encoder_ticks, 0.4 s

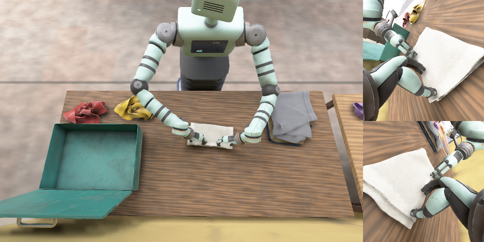R joints 82 45 -75 80 113 -51 -31, 590 -56 34, 17 -2 -98, 10 100 0, 52, tips 13 7 104, 18 72 106, 4 72 105. L joints 64 34 -35 69 109 -89 -42, 606 103 35, 17 -2 -98, 10 99 0, 53, tips 13 -7 105, 17 -72 105, 4 -72 105. Torso joints 183. Base. Camera 852 -134 1135, -33 -1 -94, -1 100 -1
2979,2560,1195,2961,3328,1470,1701,52,13,7,104,18,72,106,4,72,105,2775,2434,1651,2838,3294,1037,1571,53,13,-7,105,17,-72,105,4,-72,105,183,0,0,2048

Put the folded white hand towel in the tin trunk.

2966,2548,1198,2942,3330,1471,1684,52,13,7,104,18,72,106,4,72,105,2769,2419,1648,2825,3278,1051,1558,53,13,-7,105,17,-72,105,3,-72,105,183,0,0,2048
